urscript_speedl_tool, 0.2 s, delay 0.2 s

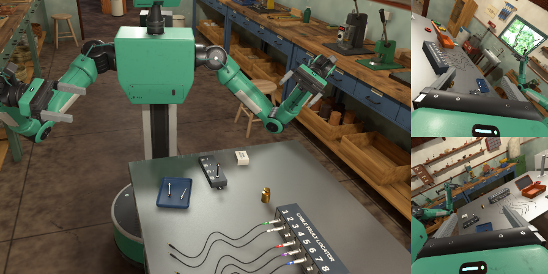R -335 411 843, 99 17 2, -2 20 -98, 110. L 325 459 1087, -61 18 -77, -76 -43 49, 110. Camera 792, 2 51 86, 100 -4 0

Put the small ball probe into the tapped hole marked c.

speedl(in_tool([0.000, 0.000, 0.000, 0.00, 0.00, 0.00]), a=5) # right
rq_move(0) # right
speedl(in_tool([0.002, 0.022, 0.125, 0.09, -0.17, -0.07]), a=5) # left
rq_move(0) # left
